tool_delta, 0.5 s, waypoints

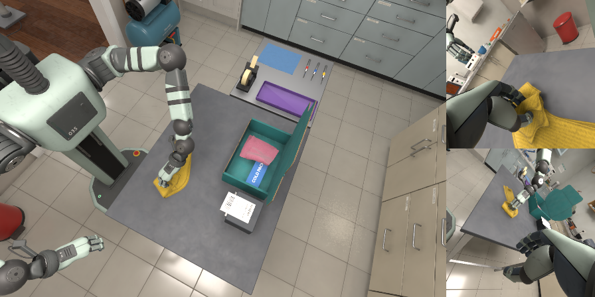R -370 774 34, 1 100 1, 82 -1 57, 40, tips 13 13 104, 17 66 105, 3 65 105, -10 66 102. L -179 903 308, -2 100 -2, 70 3 72, 23, tips 14 -26 103, 18 -59 104, 3 -64 105, -11 -62 102. Base. Camera 929, 5 89 44, 100 -5 0

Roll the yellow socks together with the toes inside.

R500500500500500500501t500500500i500500500m500500500r500500500 L500495499501500500479t500488497i500510498m500509499r500508500 B500500500
